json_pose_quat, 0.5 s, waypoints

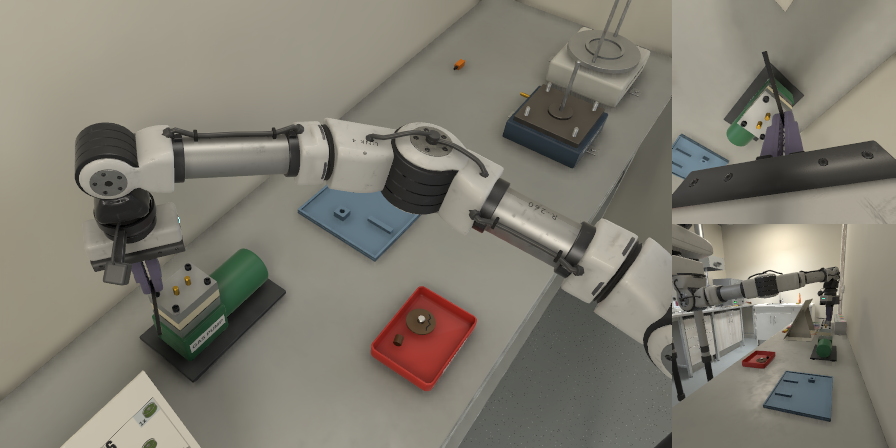R 853 252 172, -1 -1 -100, 61 79 -1, 4. Base. Camera 379 533 866, 36 -55 -75, -82 -57 3
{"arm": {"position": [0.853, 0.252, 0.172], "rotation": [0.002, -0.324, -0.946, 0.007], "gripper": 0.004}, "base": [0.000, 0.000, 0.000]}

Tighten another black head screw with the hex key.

{"arm": {"position": [0.856, 0.255, 0.168], "rotation": [0.003, -0.445, -0.896, 0.004], "gripper": 0.000}}
